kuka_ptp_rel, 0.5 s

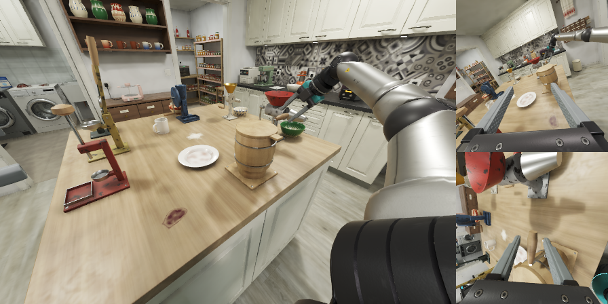R joints 127 83 -107 53 -78 74 59, 422 -625 1145, 63 0 -77, -77 0 -63, 49. L joints 35 31 7 127 -78 76 -34, 363 68 1252, 29 -96 -7, -92 -25 -31, 80. Torso joints 273. Camera 81 -55 1344, 67 -52 -53, -61 -79 0

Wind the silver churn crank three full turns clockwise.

R: PTP_REL {A1 -4.53, A2 -2.25, A3 -1.19, A4 -3.22, A5 4.58, A6 -3.96, A7 -2.53}
R: GRIP(36.2)
